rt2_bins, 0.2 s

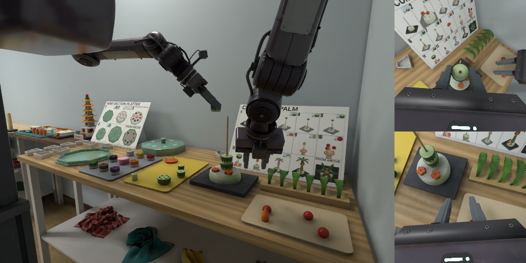R 330 -400 903, 56 13 -82, 23 -97 0, 36. L 438 -249 1060, 35 -61 -71, -86 -50 1, 35. Base. Camera -249 -471 1095, 91 38 -18, 39 -92 0

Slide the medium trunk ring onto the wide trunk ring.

0 128 128 128 128 128 128 171 137 113 126 128 128 128 180 128 128 128
